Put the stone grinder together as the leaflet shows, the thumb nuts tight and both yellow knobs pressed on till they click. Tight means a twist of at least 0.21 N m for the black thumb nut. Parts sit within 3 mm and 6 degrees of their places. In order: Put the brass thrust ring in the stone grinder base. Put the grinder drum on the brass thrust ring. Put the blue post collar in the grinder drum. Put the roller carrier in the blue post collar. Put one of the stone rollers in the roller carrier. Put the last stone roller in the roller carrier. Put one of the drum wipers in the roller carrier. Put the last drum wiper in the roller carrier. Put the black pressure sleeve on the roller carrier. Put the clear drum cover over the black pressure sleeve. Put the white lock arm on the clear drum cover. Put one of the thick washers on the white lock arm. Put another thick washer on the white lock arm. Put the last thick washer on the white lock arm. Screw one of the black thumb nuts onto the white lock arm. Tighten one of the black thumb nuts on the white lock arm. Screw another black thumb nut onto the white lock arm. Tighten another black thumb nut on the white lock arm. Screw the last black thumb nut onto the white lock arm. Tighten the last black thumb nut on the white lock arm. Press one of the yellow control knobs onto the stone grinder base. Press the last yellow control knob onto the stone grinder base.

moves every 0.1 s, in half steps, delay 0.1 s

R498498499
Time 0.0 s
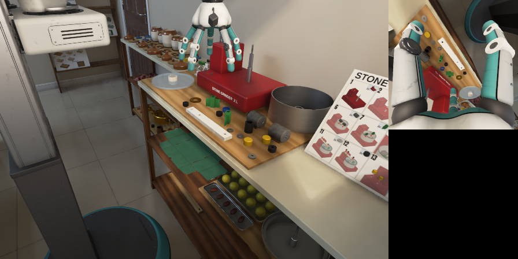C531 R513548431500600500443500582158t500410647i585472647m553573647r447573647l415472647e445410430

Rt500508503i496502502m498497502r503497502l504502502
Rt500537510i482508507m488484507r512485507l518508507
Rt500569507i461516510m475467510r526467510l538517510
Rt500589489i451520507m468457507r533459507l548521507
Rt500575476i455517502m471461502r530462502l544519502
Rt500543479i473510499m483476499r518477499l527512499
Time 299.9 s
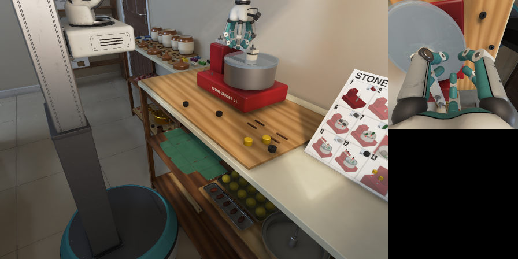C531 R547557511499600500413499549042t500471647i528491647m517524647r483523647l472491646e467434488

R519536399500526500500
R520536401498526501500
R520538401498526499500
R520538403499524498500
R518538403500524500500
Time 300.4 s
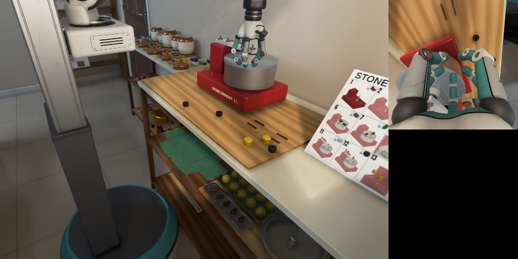C531 R553567485500600500427500569042t500471647i528491647m517524647r483523647l472491646e474438478

R518538401500526500500
R520540401498526499500
R518542403498526499500
R519542405499526498500
R519542405499526498500
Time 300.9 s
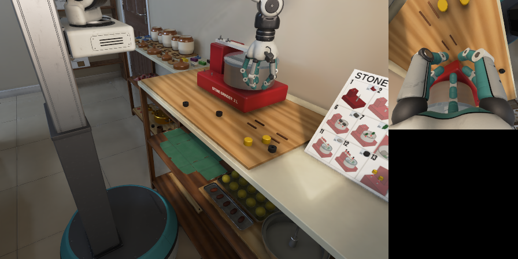C531 R559579458499600500446499584042t500471647i528491647m517524647r483523647l472491646e483447466

R519542405498526501500
R517546406498526501500
R518548408499526498500
R517550412499526498500
R515550421499526498500
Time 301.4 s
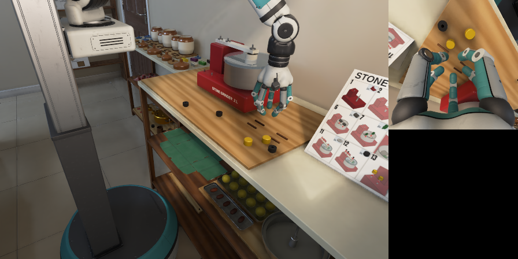C531 R564592433499600501468499595042t500471647i528491647m517524647r483523647l472491646e490460453

R511548437498522499500
R507542452498518499500
R503534472499514498500
R501524487499510498500
R499510496
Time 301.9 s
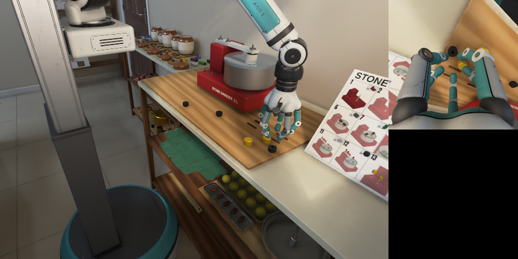C531 R567604419500600501485499599042t500471647i528491647m517524647r483523647l472491646e494474445

R498502499
hold
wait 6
R497498503
R495496505
R497496503
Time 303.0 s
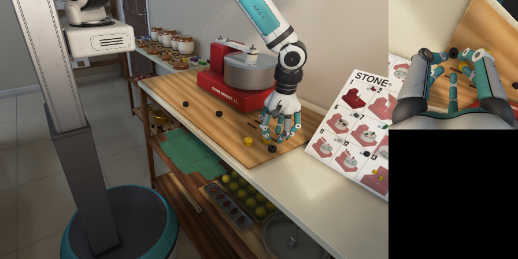C531 R567605419500600500486500599042t500471647i528491647m517524647r483523647l472491646e494475444

hold
hold
R493518496
R491538490
R492546492
